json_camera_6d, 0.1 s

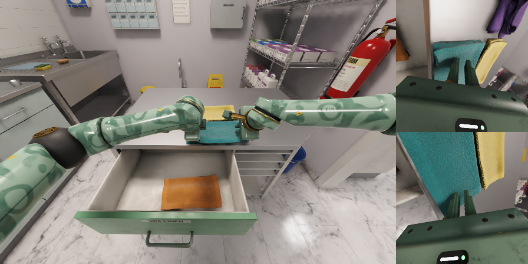R 166 -12 544, -6 17 98, 0 -99 17, 11. L -10 -8 542, 8 18 98, 0 -98 18, 14. Base. Head 0 40. Camera 1221, 0 -77 -64
{"right": {"position": [0.166, -0.012, 0.544], "rotation": [-0.998, -0.007, -0.057, -0.002, -0.986, 0.168], "gripper": 0.011}, "left": {"position": [-0.010, -0.008, 0.542], "rotation": [-0.997, 0.012, 0.079, 0.002, -0.983, 0.183], "gripper": 0.014}, "base": [0.000, 0.000, 0.000], "head": [0.000, 0.697]}

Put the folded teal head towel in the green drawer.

{"right": {"position": [0.166, -0.011, 0.549], "rotation": [-0.998, -0.008, -0.057, -0.002, -0.986, 0.168], "gripper": 0.011}, "left": {"position": [-0.010, -0.006, 0.548], "rotation": [-0.997, 0.016, 0.081, 0.000, -0.983, 0.183], "gripper": 0.014}, "base": [0.000, 0.000, 0.000], "head": [0.001, 0.697]}
